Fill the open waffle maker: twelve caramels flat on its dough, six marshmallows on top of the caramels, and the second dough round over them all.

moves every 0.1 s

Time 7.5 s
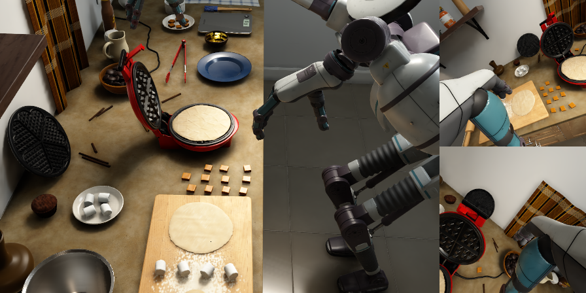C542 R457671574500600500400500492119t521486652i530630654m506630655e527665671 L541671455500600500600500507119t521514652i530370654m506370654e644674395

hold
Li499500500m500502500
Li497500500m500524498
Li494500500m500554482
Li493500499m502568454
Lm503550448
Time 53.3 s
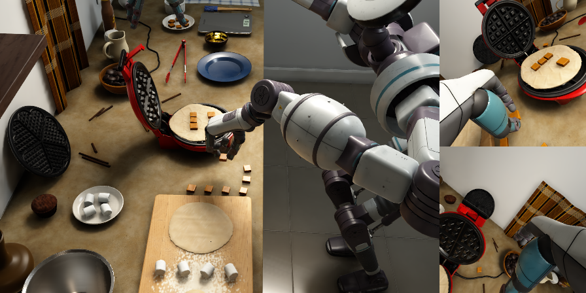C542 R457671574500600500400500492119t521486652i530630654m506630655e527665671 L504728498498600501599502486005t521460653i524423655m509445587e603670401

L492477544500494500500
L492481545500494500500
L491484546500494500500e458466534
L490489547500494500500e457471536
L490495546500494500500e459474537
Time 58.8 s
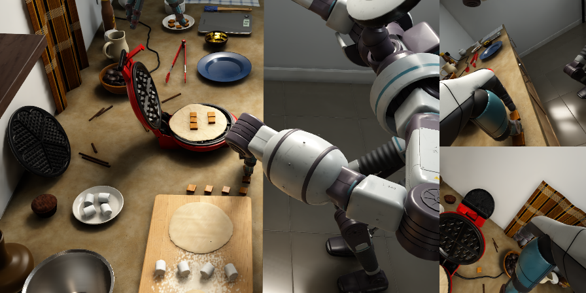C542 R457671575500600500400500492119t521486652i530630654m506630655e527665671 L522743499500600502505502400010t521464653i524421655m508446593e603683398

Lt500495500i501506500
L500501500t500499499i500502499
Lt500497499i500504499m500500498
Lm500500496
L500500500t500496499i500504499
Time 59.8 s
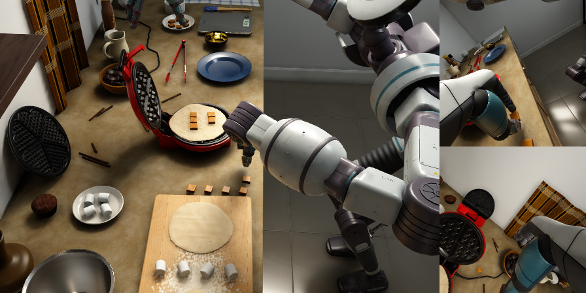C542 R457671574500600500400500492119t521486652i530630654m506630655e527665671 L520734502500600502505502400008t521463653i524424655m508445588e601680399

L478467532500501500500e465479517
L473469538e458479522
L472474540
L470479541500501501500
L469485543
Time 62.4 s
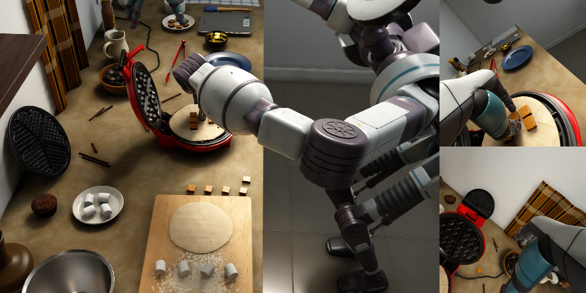C542 R457671575500600500400500492119t521486652i530630654m506630655e527665671 L489728542500600503504503400009t521464653i524423655m508445588e558666428

Lt500501500i500499500
Lt500502500i499497500
hold
Li499497500m500500501
Lt501500500i500498500m500500502
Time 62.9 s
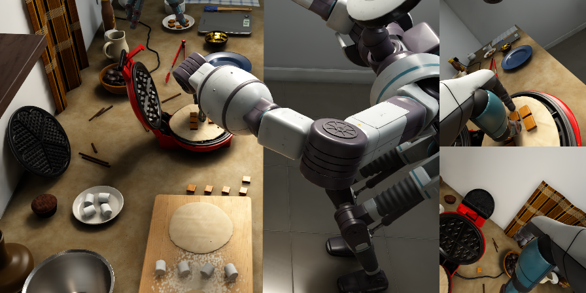C542 R457671575500600500400500492119t521486652i530630654m506630655e527665671 L489728542500600503504503400013t521466653i523420655m509445589e558666428

Lm500500503
L500495500m500500503
L500489498500499500500
L499483490500495500500m500500502
L499482480500489500500
L498487466500482500500
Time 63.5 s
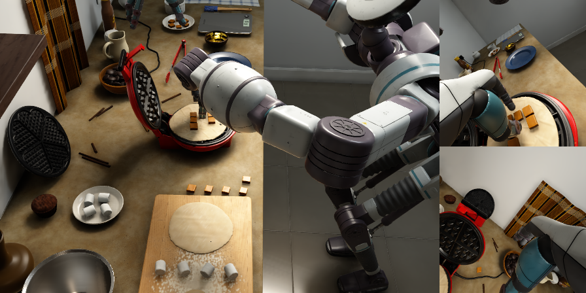C542 R457671575500600500400500492119t521486652i530630654m506630655e527665671 L489722538500600502512502401013t522466653i523419655m509446592e562663426

L497495455500477500500
L496502449500473500500
L496506449500470500500
L496508451500469500500
L495508451500468500500e537499480
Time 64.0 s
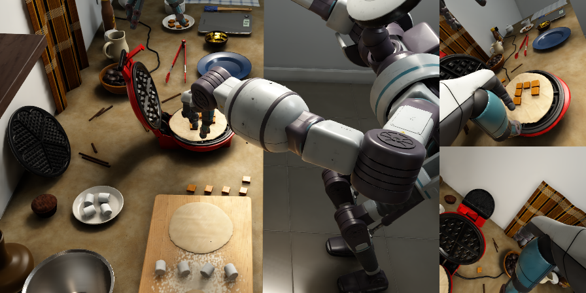C542 R457671574500600500400500492119t521486652i530630654m506630655e527665671 L487723514499600502557502418013t522466653i523419655m509446593e582660413

L495509451499468500500
L495512451499468500500
L495514452499470501500
L495516454499472501500
L496519460499477501500e516509491
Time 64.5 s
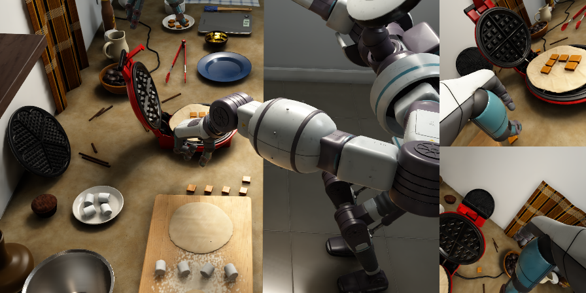C542 R457671575500600500400500492119t521486652i530630654m506630655e527665671 L484729489498600502591502459013t522466653i523419655m509446593e597661405

L497521468499482500500e510510493
L498521480498488500500e502508497
L498516491498493500500
L499509498499497500500
hold
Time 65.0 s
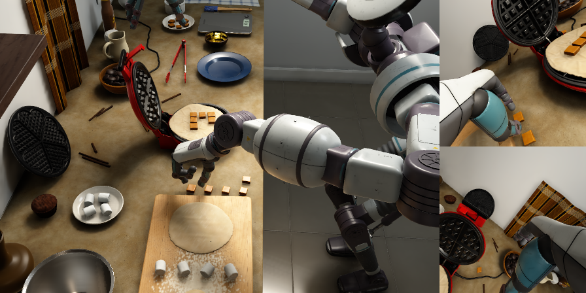C542 R457671575500600500400500492119t521486652i530630654m506630655e527665671 L483738480498600501598502478013t522466653i523419655m509446593e600665403

hold
hold
L498502500500505500500
L497505501500509500500
L497508500500507500500
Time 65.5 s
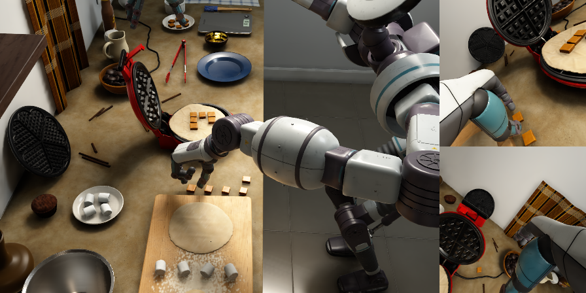C542 R457671575500600500400500492119t521486652i530630654m506630655e527665671 L483739480498600501596502471013t522466653i523419655m509446593e599665403

L499511500
L500510500
L501508500t500498500i500503500
L500505500t500495500i501506500
L500504500t500495500i501506500
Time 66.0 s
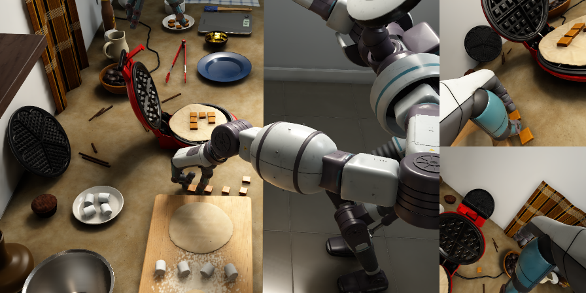C542 R457671575500600500400500492119t521486652i530630654m506630655e527665671 L483743480498600501595502470009t522464653i524422655m509446593e598666403

Lt500495500i501507500
Lt500498499i500502499
Lt500497499i500504499m500500498
Lm500500497
L499501500t500495499i500504499m500500496
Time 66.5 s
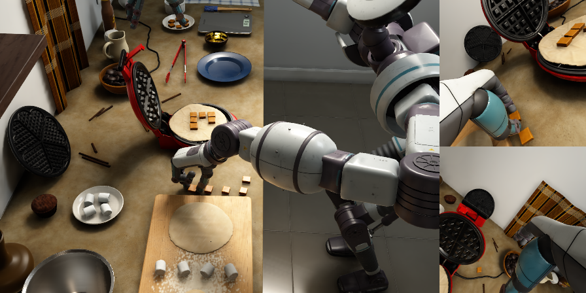C542 R457671575500600500400500492119t521486652i530630654m506630655e527665671 L483743480498600501595502470008t521463653i524425655m509445590e598666403

L499496500m500500496
L500490501
L502481507500499500500
L505474515500497500500
L508471527500495500500
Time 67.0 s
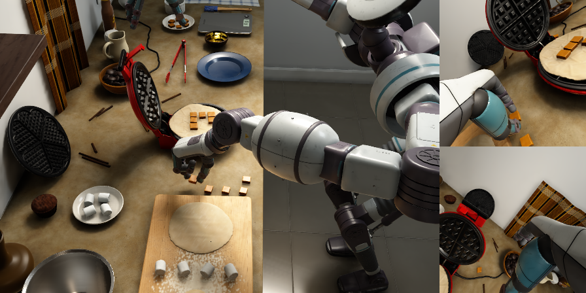C542 R457671574500600500400500492119t521486652i530630654m506630655e527665671 L484735484498600501596502473007t521463653i524425655m509445587e599663404

L511472537500493500500
L512475543500491500500e486475515
L512477544499491500500e483474518
L513481545500491500500
L513483546500490500500
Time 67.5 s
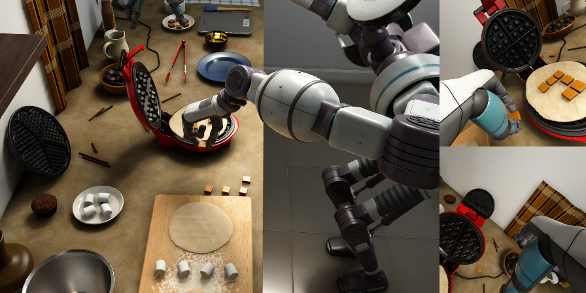C542 R457671575500600500400500492119t521486652i530630654m506630655e527665671 L490724503498600500599502486007t521463653i524425655m509445587e591650413

L514487548500490500500
L514492548500492500500
L512499544500493500500e474478530
L509505536500495500500
L506510523500497499500
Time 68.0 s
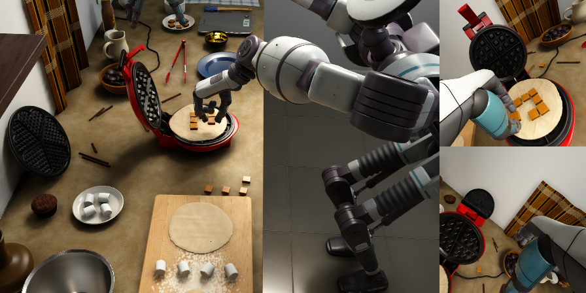C542 R457671575500600500400500492119t521486652i530630654m506630655e527665671 L496722527498600500600502501007t521463653i524425655m509445587e579637428

L503512511501498499500
L501508504501499500500
hold
hold
hold
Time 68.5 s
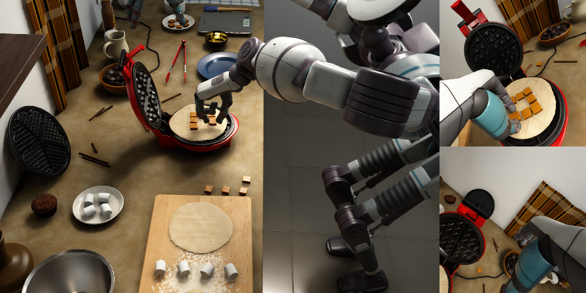C542 R457671574500600500400500492119t521486652i530630654m506630655e527665671 L497724529498600500600502502007t521463653i524425655m509445587e576636431

L499501499500499500500
L498503499500498500500
L498506499
L499508500
L500508500
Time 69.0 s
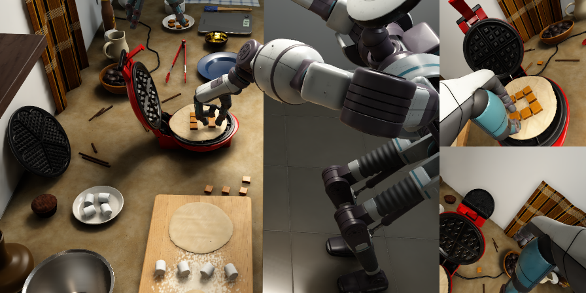C542 R457671575500600500400500492119t521486652i530630654m506630655e527665671 L496726528498600500600502504007t521463653i524425655m509445587e575636431

L500506500t501497499i500503499
Lt500499500i500501500
Lt500501500i500499500
hold
Lt500501500i500499500
